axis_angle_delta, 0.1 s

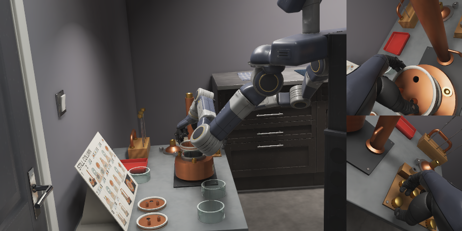R 634 -127 37, 4 4 -100, 70 71 6, 36, tips 15 21 124, 24 72 125, 6 72 125, -10 40 66, -22 39 60. L 532 169 165, -6 -3 -100, -98 -19 6, 83, tips 15 2 125, 24 -96 126, 6 -96 126, -10 -43 56, -22 -42 51. Base. Camera -786 1442 753, 72 -65 -24, -68 -73 -8

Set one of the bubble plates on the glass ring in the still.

right position: 0.1 -0.1 -1.5; rotation: -0.45 -0.85 0.29 0.1; gripper: 3.5; thumb: 0.0 0.2 0.0; index: 0.0 -0.2 0.0; middle: 0.0 -0.2 0.0; ring: 0.0 0.0 0.1; little: 0.0 0.0 0.0
left position: 0.0 0.0 0.0; rotation: -0.10 0.98 -0.17 0.1; gripper: 8.6; thumb: 0.0 0.2 0.0; index: 0.0 -0.2 0.0; middle: 0.0 -0.3 0.0; ring: 0.0 0.0 0.0; little: 0.1 0.1 0.1
base: 0.0 0.0 0.0
